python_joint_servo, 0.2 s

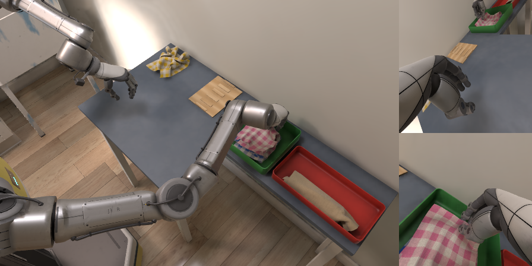R joints 59 41 -43 56 53 -55 22, 872 -371 46, 4 4 -100, 100 1 4, 0, tips 18 47 132, 25 62 135, 6 62 134, -11 59 131. L joints 100 59 -100 113 -111 42 -117, 563 73 123, -3 -7 -100, -89 46 0, 34, tips 14 -26 134, 25 -75 135, 7 -75 135, -11 -76 131. Torso joints 628. Base. Camera 293 -709 968, 34 45 -83, 73 -68 -7
right.servo_j([1.038, 0.719, -0.755, 0.977, 0.923, -0.962, 0.390])
right.gripper.move(0.000)
right.move_thumb(0.018, 0.047, 0.132)
right.move_index(0.025, 0.062, 0.135)
right.move_middle(0.006, 0.062, 0.134)
right.move_ring(-0.011, 0.059, 0.131)
left.servo_j([1.751, 1.025, -1.737, 1.980, -1.938, 0.727, -2.036])
left.gripper.move(0.034)
left.move_thumb(0.014, -0.026, 0.134)
left.move_index(0.025, -0.075, 0.135)
left.move_middle(0.007, -0.075, 0.135)
left.move_ring(-0.011, -0.076, 0.131)
torso.move(0.628)
base.move(0.000, 0.000, 0.000)

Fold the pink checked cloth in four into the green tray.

right.servo_j([1.037, 0.722, -0.753, 0.982, 0.924, -0.964, 0.391])
right.gripper.move(0.007)
right.move_thumb(0.016, 0.038, 0.134)
right.move_index(0.025, 0.064, 0.135)
right.move_middle(0.007, 0.064, 0.135)
right.move_ring(-0.011, 0.065, 0.131)
left.move_thumb(0.014, -0.025, 0.134)
